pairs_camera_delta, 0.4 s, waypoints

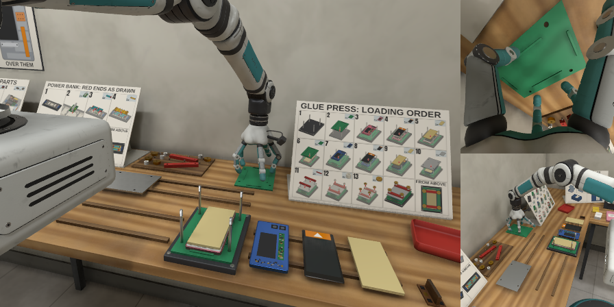R 83 47 887, -4 95 32, -98 -11 19, 98, tips 0 -57 146, 113 -37 129, 34 46 146, -33 46 146, -113 -37 129. Base. Camera 361, 4 -95 -32

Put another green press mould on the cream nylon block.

position x=+1 y=+17 z=+2 grip=-15 thumb thumb_x=+0 thumb_y=+9 thumb_z=+0 index index_x=+0 index_y=+0 index_z=+0 middle middle_x=-5 middle_y=-7 middle_z=+0 ring ring_x=+5 ring_y=-7 ring_z=+0 little little_x=+0 little_y=+0 little_z=+0 | base forward=+0 left=+0 turn_left=+0.0
